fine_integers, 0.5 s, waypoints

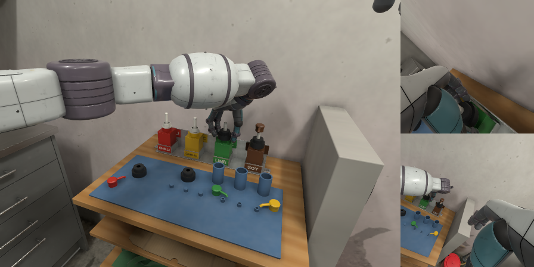R 521 -332 508, 0 0 -100, 100 0 0, 119, tips 21 -14 152, 30 130 154, 6 130 155. L 938 -33 119, -1 0 -100, -31 -95 1, 56, tips 22 -20 153, 30 -96 155, 6 -96 155. Camera 255 -270 472, 80 40 -44, 46 -89 2
52114,-33186,50835,-22204,-22194,-16,11900,2130,-1361,15190,2994,12960,15360,575,13027,15451,93777,-3349,11873,30985,-4869,-68,5607,2158,-1985,15325,2965,-9613,15485,565,-9650,15467

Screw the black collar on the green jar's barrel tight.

52040,-33022,50899,-22204,-22198,-31,11900,2124,-1353,15192,2996,12954,15362,572,13022,15453,93664,-3262,11880,31067,-4857,-79,5534,2161,-2041,15326,2965,-9504,15484,565,-9543,15466
